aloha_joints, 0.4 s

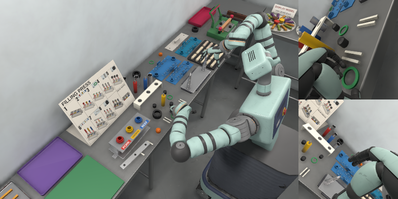R joints 157 50 -81 106 -111 113 -127, 404 10 344, 0 0 -100, 100 0 0, 81, tips 13 -10 103, 18 89 104, 3 90 105. L joints 72 82 -63 132 71 -62 68, 486 189 -1, 0 0 -100, -88 48 -1, 31, tips 12 -10 91, 13 -69 91, 5 -37 63. Torso joints 124. Base. Camera 60 1016 1181, 40 -53 -75, -80 -60 0
[1.248, 1.435, -1.096, 2.310, 1.236, -1.089, 1.181, 0.38, 0.012, -0.010, 0.091, 0.013, -0.069, 0.091, 0.005, -0.037, 0.063, 2.735, 0.873, -1.410, 1.854, -1.930, 1.966, -2.215, 1.00, 0.013, -0.010, 0.103, 0.018, 0.089, 0.104, 0.003, 0.090, 0.105, 0.124, 0.000, 0.000, 0.000]

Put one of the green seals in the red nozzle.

[1.246, 1.434, -1.096, 2.309, 1.232, -1.087, 1.182, 0.29, 0.013, -0.015, 0.091, 0.014, -0.064, 0.091, 0.005, -0.037, 0.062, 2.735, 0.872, -1.411, 1.853, -1.930, 1.965, -2.216, 1.00, 0.013, -0.010, 0.103, 0.018, 0.089, 0.104, 0.003, 0.090, 0.105, 0.124, 0.000, 0.000, 0.000]
